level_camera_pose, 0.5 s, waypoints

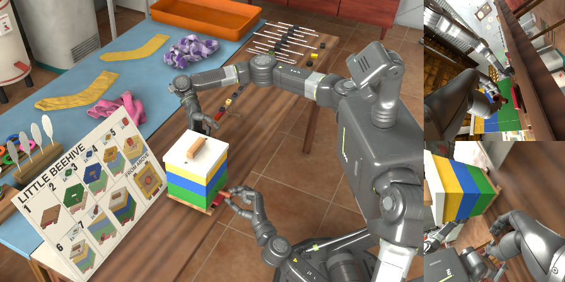R 7 947 1104, 82 0 -58, -37 77 -52, 25, tips 15 27 124, 23 67 125, 6 67 125, -10 40 66, -21 40 59. L 62 994 855, -87 -2 49, -48 26 -84, 12, tips 15 -32 124, 24 -59 125, 7 -59 125, -10 -43 56, -22 -42 51. Base. Camera 1050, 0 67 75, 100 0 0
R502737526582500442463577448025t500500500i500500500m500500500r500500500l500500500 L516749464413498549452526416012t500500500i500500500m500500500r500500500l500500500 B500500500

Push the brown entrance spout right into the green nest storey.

L513749466412497548453526416000t504472489i497514495m499514494l501500500
